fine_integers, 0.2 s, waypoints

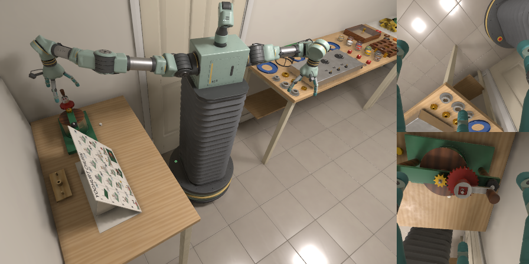R -78 -812 279, 0 0 -100, -98 22 0, 142, tips 0 -83 146, 71 41 147, -71 41 147. L 241 440 287, 1 0 -100, 0 -100 0, 142, tips 0 82 147, 71 -41 147, -71 -41 147. Base. Camera 1095 -564 1113, -62 28 -73, 34 94 7
-7838,-81248,27928,19609,-24521,-26,14210,0,-8261,14650,7068,4058,14693,-7065,4085,14688,24090,44022,28663,31404,43,87,14210,0,8200,14657,7107,-4106,14653,-7106,-4105,14654,0,0,0

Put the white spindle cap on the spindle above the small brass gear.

-7493,-80309,27928,18769,-25228,64,12798,0,-6861,14649,6068,3458,14693,-6065,3485,14688,24081,44050,28629,31410,54,-16,14210,0,8201,14656,7109,-4107,14652,-7109,-4107,14652,52,-48,1
